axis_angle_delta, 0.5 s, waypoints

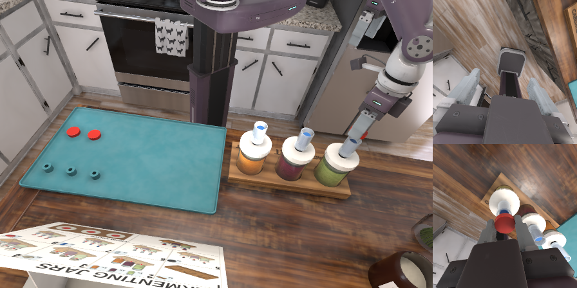R 586 -153 232, 0 0 -100, 6 -100 0, 39. L 385 153 299, 0 0 -100, 0 -100 0, 94. Base. Camera 664 -715 641, -46 45 -76, 63 77 8

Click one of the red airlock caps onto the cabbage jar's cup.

right position: 0.5 0.3 -0.6; rotation: 0.52 -0.58 0.63 0.5; gripper: 3.0
base: 0.0 0.0 0.0
